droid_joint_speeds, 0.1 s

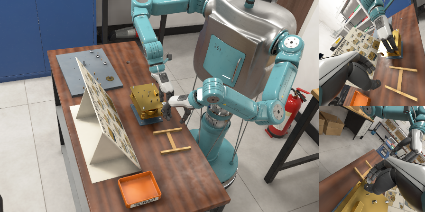R joints 93 30 -98 96 95 -43 -15, 481 -13 971, 2 4 -100, 22 97 4, 21, tips 16 29 125, 24 65 125, 7 65 126. L joints 66 25 -38 84 71 -87 -25, 558 123 1031, 0 0 -100, -42 91 0, 33, tips 16 -23 124, 21 -71 126, 4 -71 126. Torso joints 328. Base. Camera 1267 646 1892, -55 -48 -68, -73 67 12

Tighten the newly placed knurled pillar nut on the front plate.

[-0.31, -0.28, 0.54, -0.68, 0.65, -0.89, -1.64, 0.86, 0.004, 0.035, -0.001, 0.000, -0.025, 0.000, 0.000, -0.030, 0.000, 0.03, 0.00, 0.01, -0.01, 0.01, -0.02, 0.01, 0.65, 0.000, 0.000, 0.000, 0.000, 0.000, 0.000, 0.000, 0.000, 0.000, -0.012, 0.000, 0.000, 0.00]
